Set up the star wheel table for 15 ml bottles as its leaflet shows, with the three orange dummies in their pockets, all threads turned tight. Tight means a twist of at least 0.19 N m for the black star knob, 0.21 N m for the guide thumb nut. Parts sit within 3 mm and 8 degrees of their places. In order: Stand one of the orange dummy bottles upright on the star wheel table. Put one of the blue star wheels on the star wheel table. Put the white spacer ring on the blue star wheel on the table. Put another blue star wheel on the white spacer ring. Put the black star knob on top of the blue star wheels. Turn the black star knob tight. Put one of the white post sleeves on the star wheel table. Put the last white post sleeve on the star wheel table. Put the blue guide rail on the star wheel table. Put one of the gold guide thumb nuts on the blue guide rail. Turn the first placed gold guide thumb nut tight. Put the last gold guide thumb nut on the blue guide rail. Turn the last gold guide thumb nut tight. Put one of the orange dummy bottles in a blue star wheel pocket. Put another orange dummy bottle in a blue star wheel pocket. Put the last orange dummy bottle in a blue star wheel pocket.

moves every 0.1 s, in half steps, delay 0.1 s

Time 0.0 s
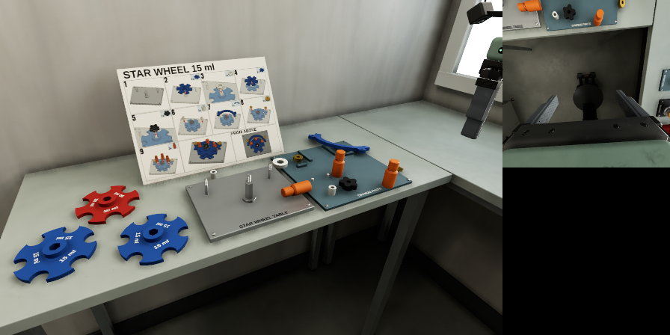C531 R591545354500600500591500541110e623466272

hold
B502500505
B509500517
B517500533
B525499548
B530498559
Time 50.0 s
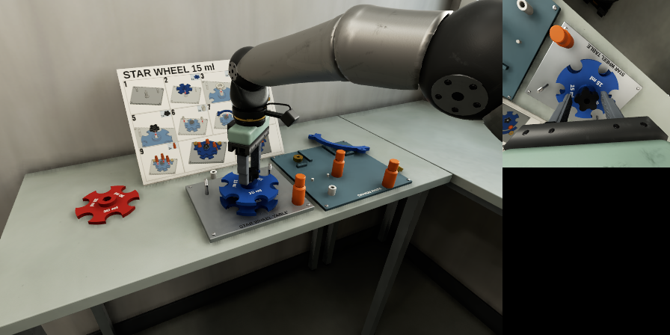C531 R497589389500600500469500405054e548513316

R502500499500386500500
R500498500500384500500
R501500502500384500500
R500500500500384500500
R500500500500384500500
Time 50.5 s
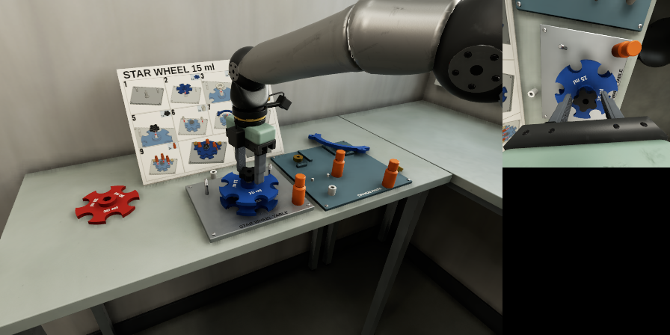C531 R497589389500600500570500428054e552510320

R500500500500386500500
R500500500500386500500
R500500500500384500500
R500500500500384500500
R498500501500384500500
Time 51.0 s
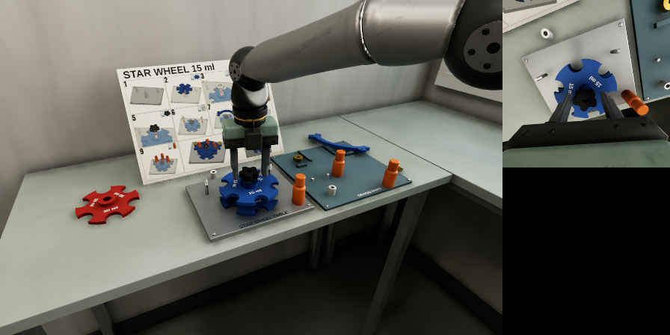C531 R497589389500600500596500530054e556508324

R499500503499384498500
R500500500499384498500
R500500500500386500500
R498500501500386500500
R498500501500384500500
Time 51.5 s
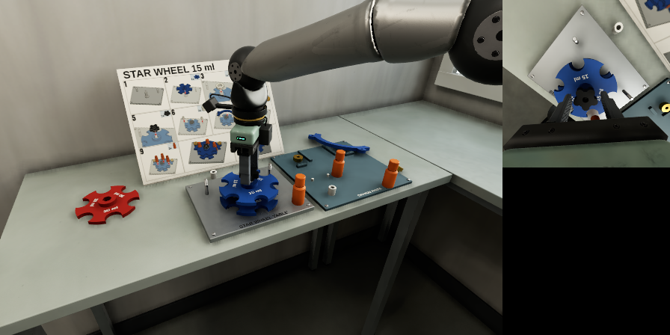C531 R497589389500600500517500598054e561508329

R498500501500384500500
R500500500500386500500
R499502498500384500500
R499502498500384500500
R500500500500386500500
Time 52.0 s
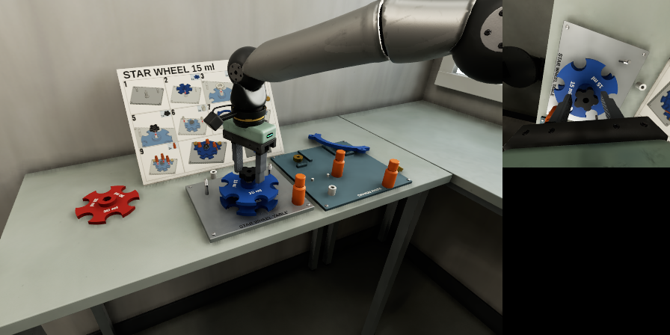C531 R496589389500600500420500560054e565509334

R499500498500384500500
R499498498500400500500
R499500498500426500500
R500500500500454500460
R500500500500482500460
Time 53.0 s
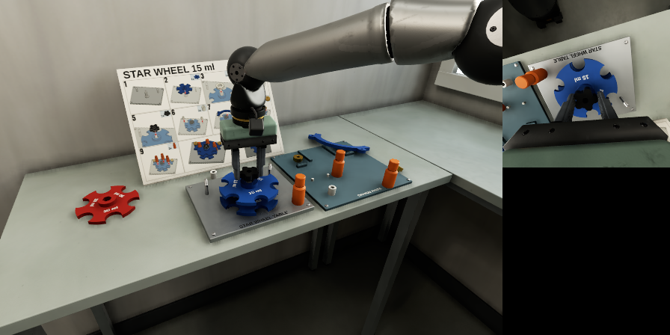C531 R496589389500600500402500478041e568511338

R501500502500592500500
R501500502500610500500
R501500502500614500500
R501500502500616500500
R503500501500616500500
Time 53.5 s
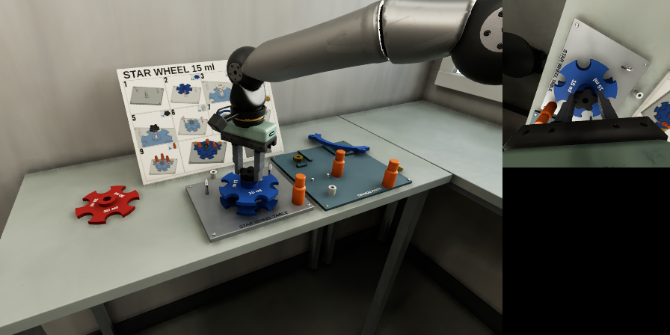C531 R496589389500600500417500556041e565510334

R503500501500616500500
R503500501500616500500
R503500501500616500500
R503500501500616500500
R502500499500616500500
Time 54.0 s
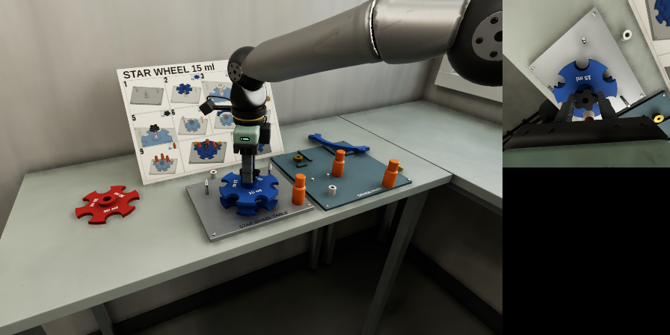C531 R496589389500600500523500597041e561509330

R502500499500616500500
R502500499500614500500
R502500499500614500500
R502500499500616500500
R502500499500616500500
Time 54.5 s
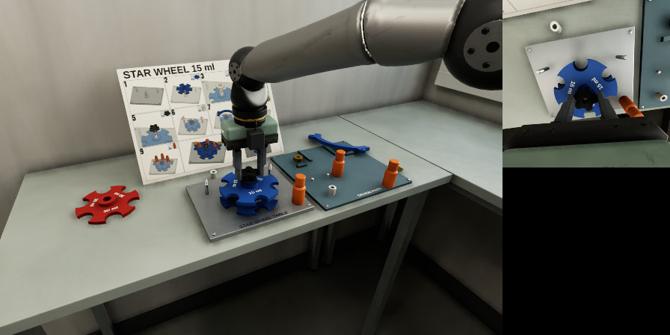C531 R497589389500600500597500524041e557509325

R501500497500616500500e479504477
R501500497500616500500
R499500498500616500500
R499500498500616500500
R500500500500616500500
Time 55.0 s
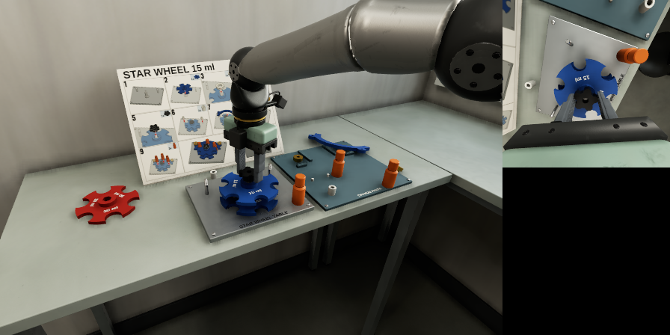C531 R496589389500600500573500432041e552510320

R500500500499616498500
R500500500499614498500
R500500500500614500500
R500500500500602500500
R500500500499576498500
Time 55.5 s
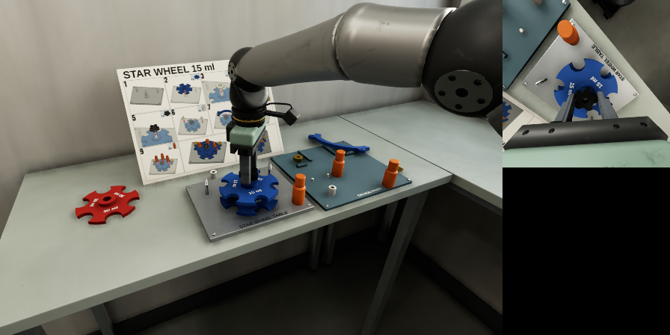C531 R496589389500600500464500407041e548512316

R500500500500544500500
R500500500500518500500
hold
hold
R500500500500500500513
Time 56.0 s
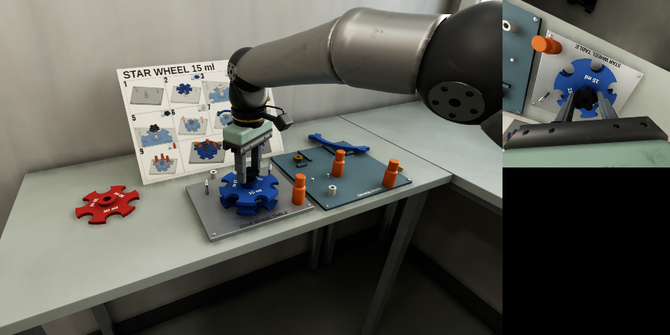C531 R496589389500600500439500421041e547514315

hold
hold
hold
R500500500500496500500
R500500500500478500500
R500500500500456500500
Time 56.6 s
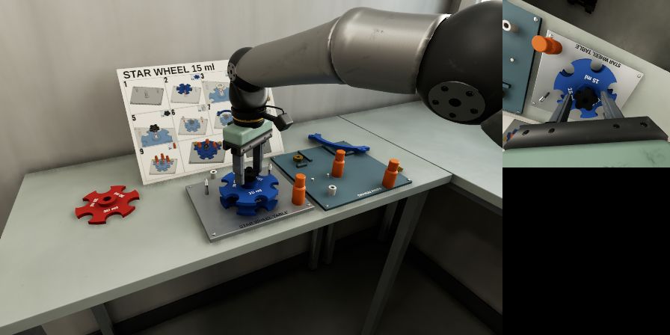C531 R496589389500600500439500421054e547514315

R501500502500424500500
R499500503500398500500
R499500503500388500500
R500500500500384500500
R500500500500384500500
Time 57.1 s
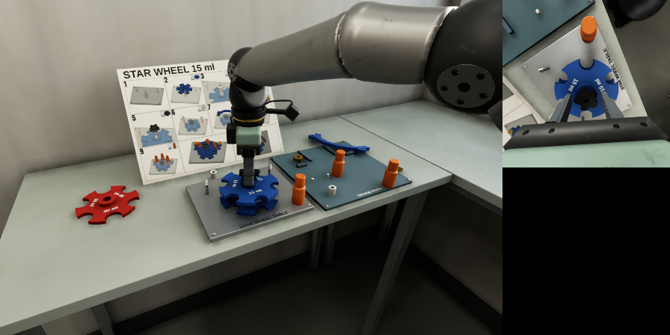C531 R496589389500600500511500401054e550512318

R500500500500384500500
R500500500500384500500
R499500498500384500500
R500500500500384500500
R500500500500386500500
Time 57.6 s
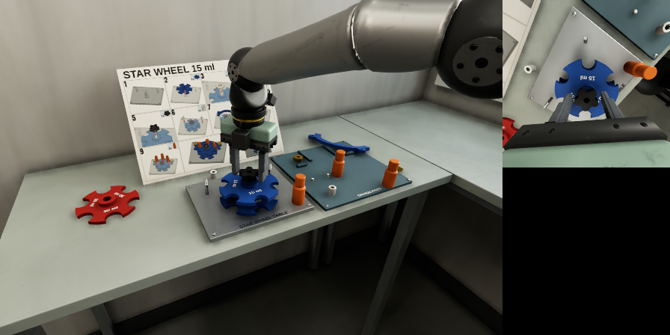C531 R496589389500600500594500465054e554510322

R500500500500386500500
R502500499500384500500
R502500499500384500500
R501500497500386500500e510498510
R502500499500386500500
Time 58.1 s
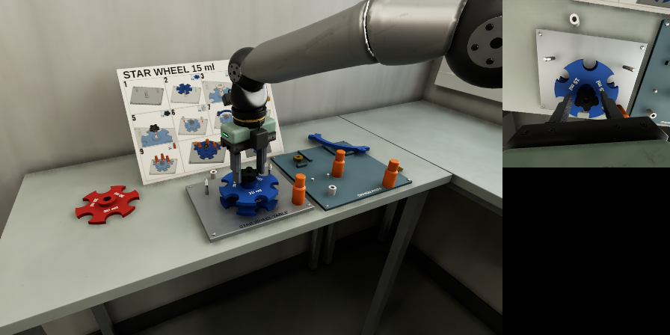C531 R496589389500600500574500568054e559508327

R502500499500384500500
R503500501500384500500
R500500500500384500500
R500500500500384500500
R503500501500386500500
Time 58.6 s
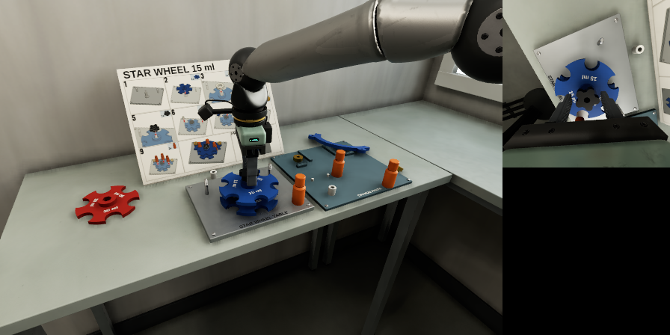C531 R496589388500600500474500596054e563508331

R501500502500386500500
R500500500500384500500
R501500502500384500500
R501500502501390502500
R501500502501412502500
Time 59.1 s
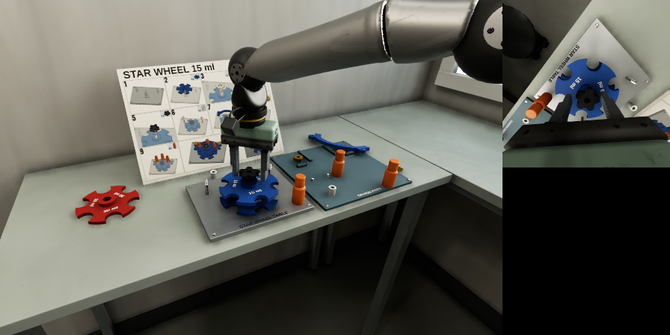C531 R497589389500600500405500531054e567510336

R500500500500440500460
R499500498500468500460
R502500499500490500460
R502500499500500500490
R502500499500504500490
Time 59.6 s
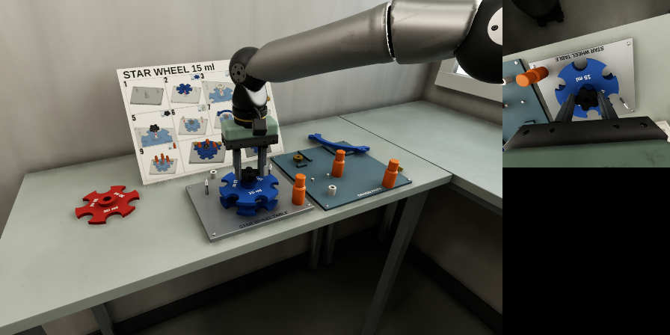C531 R496589389500600500404500471042e569510338

R502500499499522498490
R502500499499546498500
R502500499500578500500
R502500499500604500500
R502500499500616500500
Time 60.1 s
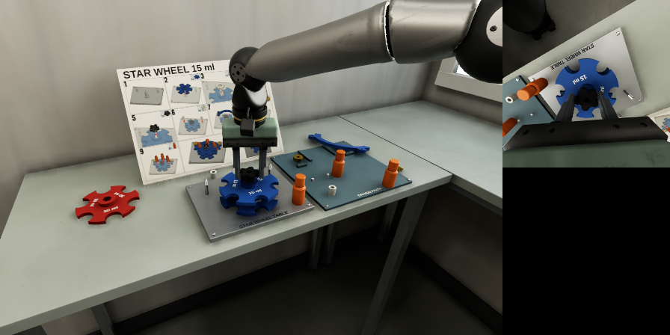C531 R496589389500600500400500505042e567510336

R501500497500616500500
R501500497500616500500
R500500500499616498500
R500500500499618498500
R500500500500616500500
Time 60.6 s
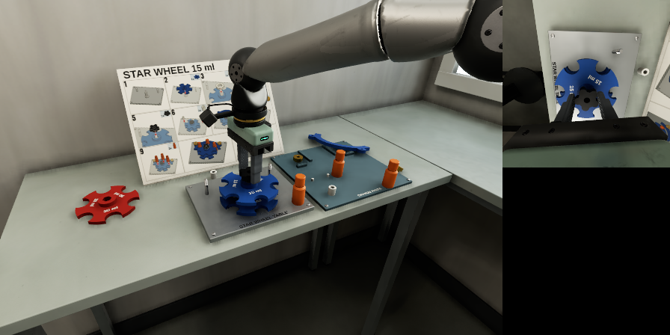C531 R496589389500600500458500591042e563509331

R500500500500616500500
R500500500500616500500
R500500500500616500500
R500500500500616500500
R500502500500616500500
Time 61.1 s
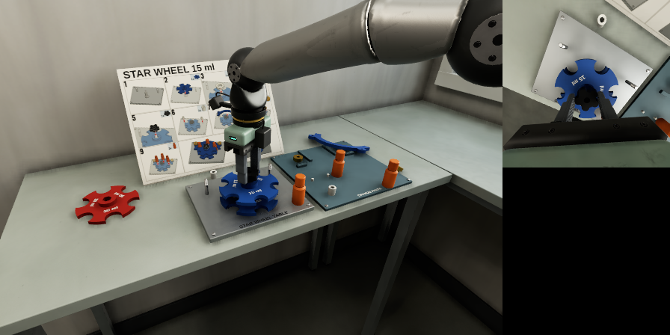C531 R496589389500600500562500578042e559509327

R501502502500616500500
R501502502500616500500
R501502502500616500500
R501502502500616500500
R501502502500616500500
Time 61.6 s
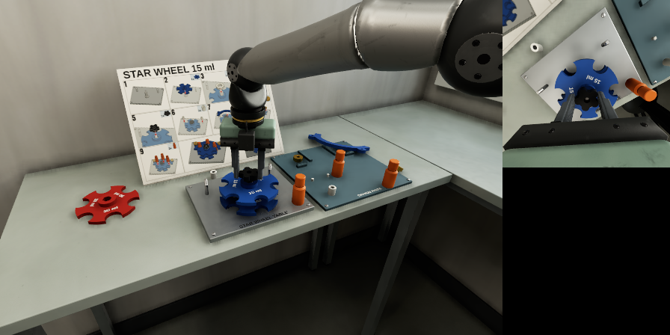C531 R496589389500600500598500480042e554510323

R503502501500616500500
R503502501500614500500
R503502501500614500500
R503502501500616500500
R503502501500616500500
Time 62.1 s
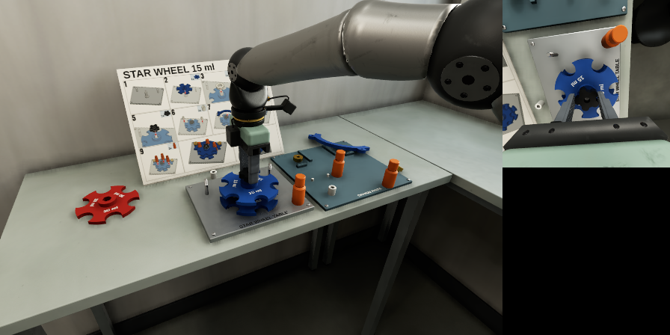C531 R496589389500600500527500404042e550512319

R502502499500612500500
R502500499500588500500
R502500499499560498500
R502500499499532498500
hold
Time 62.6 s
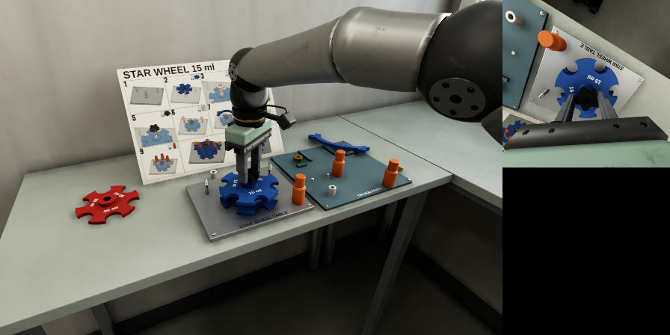C531 R496589389500600500442500418042e547514316

hold
R502500499500498500513
hold
R500500500
hold
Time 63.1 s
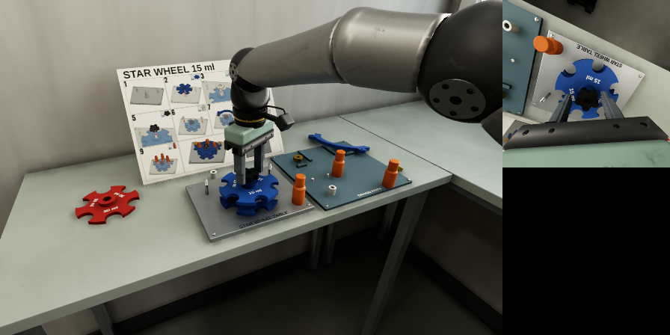C531 R497589389500600500439500421055e547513316

R500500500500496500500
R500500500500480500500
R500500500500456500500
R498500501500426500500
R498500501500402500500e507496508
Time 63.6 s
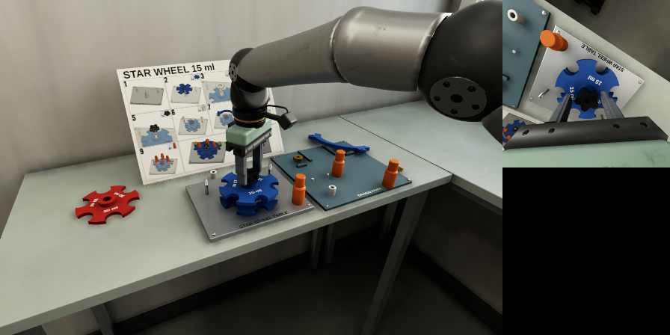C531 R497589389500600500453500412055e548513316

R498500501500392500500
R497500499500388500500
R500500500500388500500
R500500500500388500500
R499500498500390500500
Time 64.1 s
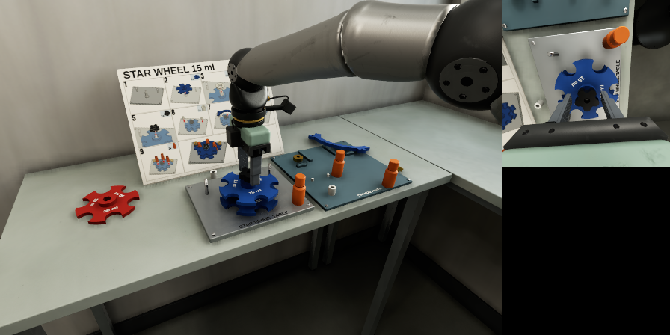C531 R496589389500600500549500413055e551511319

R499500498500390500500
R499500498500390500500
R499500498500388500500
R500498500500388500500
R500498500500390500500
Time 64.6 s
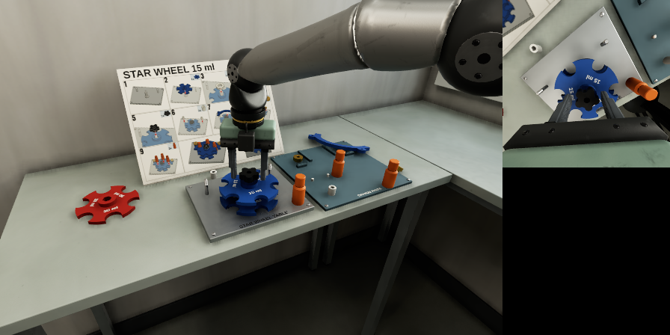C531 R496589389500600500600500500055e555509323

R502500499500390500500
R502502499499388498500
R502500499499388498500
R502500499500390500500
R502500499500390500500
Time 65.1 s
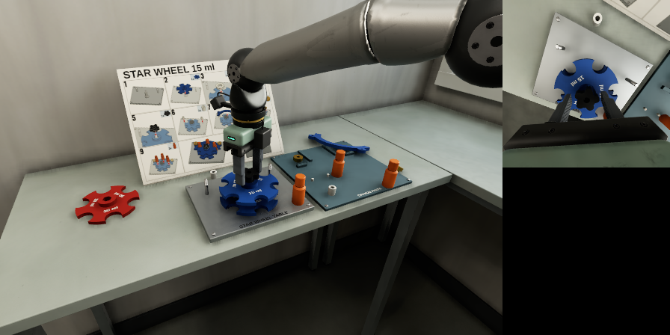C531 R496589389500600500549500587055e559509328

R500500500500390500500
R500502500500390500500
R502500499500390500500
R503500501500390500500
R501500502500392500500
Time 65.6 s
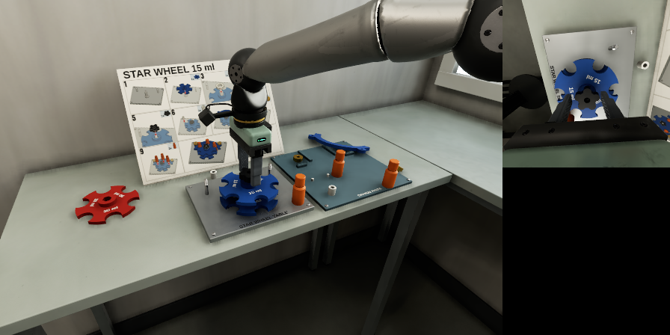C531 R496589388500600500449500586055e564508332

R500500500500414500500
R500500500500442500460
R500500500500470500460
R501500502500490500460
R503500501500498500490
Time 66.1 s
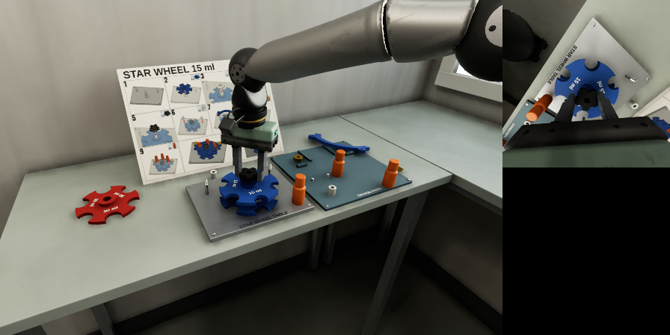C531 R496589389500600500406500534042e566509335

R503500501500504500490
R502500499500522500490
R502500499500546500500
R502500499500576500500
R502502499500600500500
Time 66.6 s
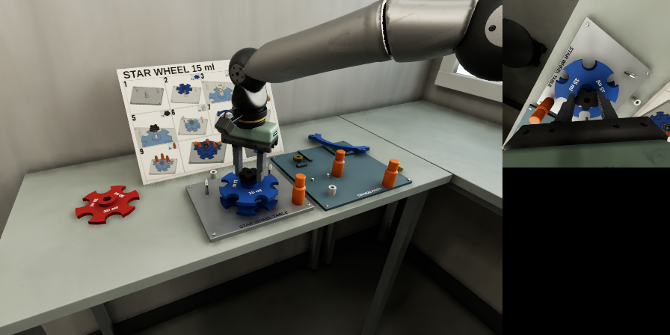C531 R496589389500600500413500548042e566509334

R500502500500612500500
R500502500500614500500
R500502500500614500500
R500502500500612500500
R500502500500612500500
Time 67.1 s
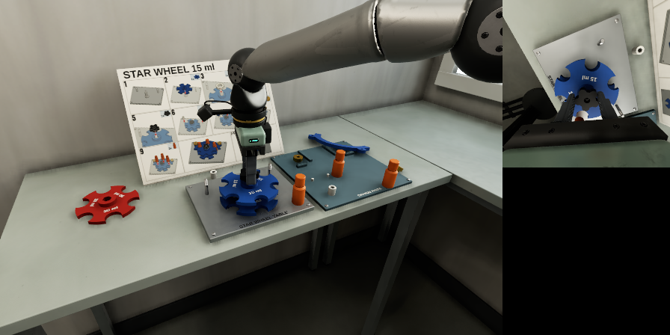C531 R496589389500600500494500600042e562508330

R500502500500612500500
R500502500500612500500
R500502500500612500500
R500502500500612500500
R500502500500612500500
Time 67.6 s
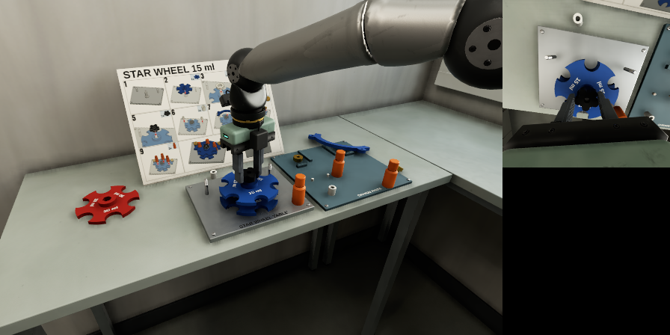C531 R496589389500600500584500554042e557509326

R500502500500612500500
R500502500500610500500
R500502500500610500500
R500502500500612500500
R502502499500612500500
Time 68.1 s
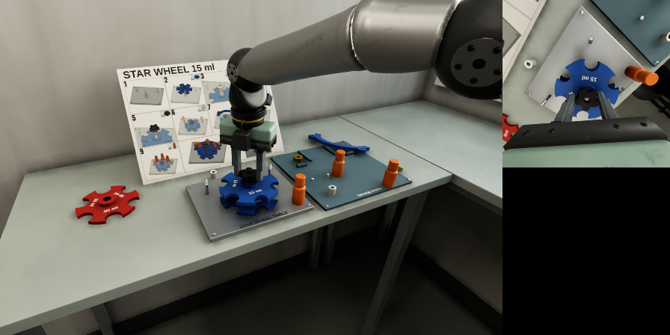C531 R496589389500600500589500454042e553510322

R502502499500612500500
R502502499500612500500
R502502499500610500500
R502502499500610500500e481512481
R502502499500608500500
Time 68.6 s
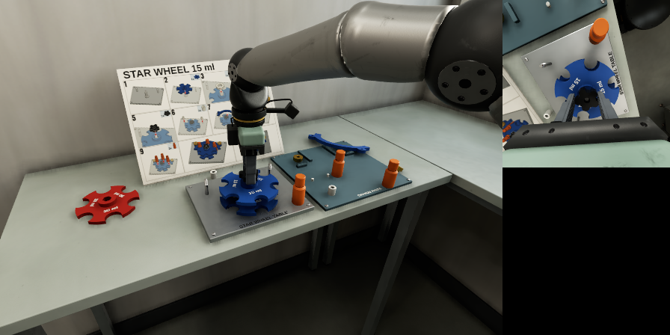C531 R496589389500600500503500400042e549512318

R502502499500586500500
R502502499500560500500
R500502500500530500500
hold
hold
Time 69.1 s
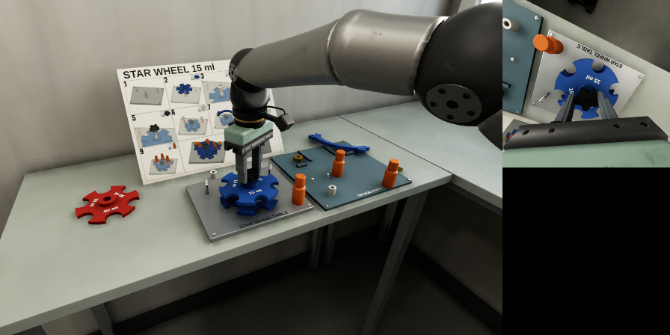C531 R496589389500600500439500421042e546514315

R500502500500500500513
hold
R500500500
hold
R501498502500496500500
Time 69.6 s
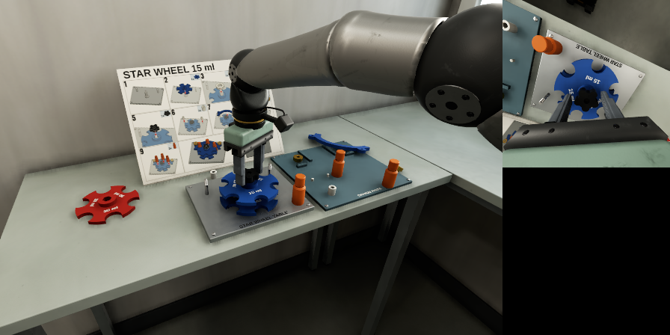C531 R496590389500600500439500421055e546514315

R501500502500478500500
R500500500500456500500
R497500499500426500500
R498500501500402500500
R498500501500390500500
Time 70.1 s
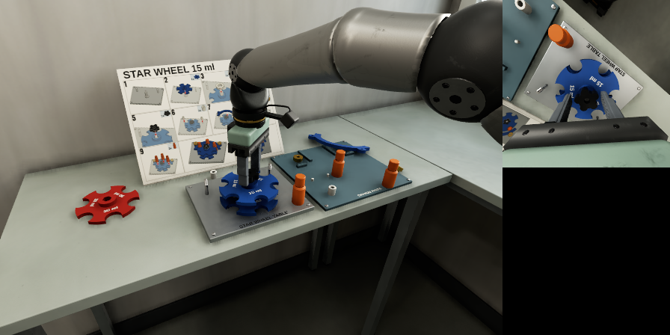C531 R496590389500600500468500405055e548513317

R498500501500388500500
R499500498500390500500
R499500498500390500500
R499500498500390500500
R500500500500388500500
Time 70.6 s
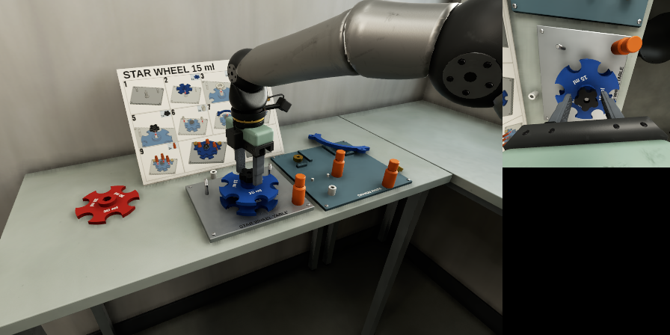C531 R496590389500600500566500425055e552511320

R500500500500388500500
R499500498500390500500
R499500498500390500500
R500498500500388500500
R502500499500390500500
